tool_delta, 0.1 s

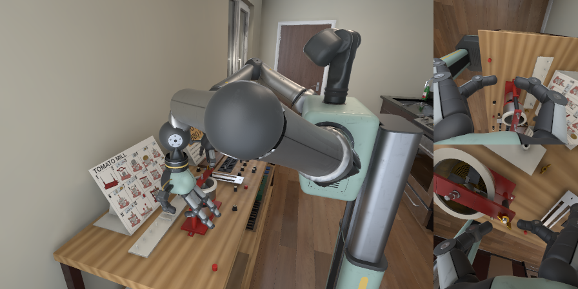R -28 468 959, 0 100 0, -23 0 97, 39, tips 0 -31 129, 23 102 129, 0 26 131, -23 102 129. L -99 422 549, 1 100 1, -94 0 33, 27, tips 0 23 129, 23 -100 131, 0 -21 131, -23 -102 129. Base. Camera 676, 0 36 93, 100 -1 0

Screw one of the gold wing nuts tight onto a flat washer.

R500500513500500500493t500504500i500500501m500496500r500501499 L500500500500500500501t500500500i500497497m500500500r500500500 B500500500
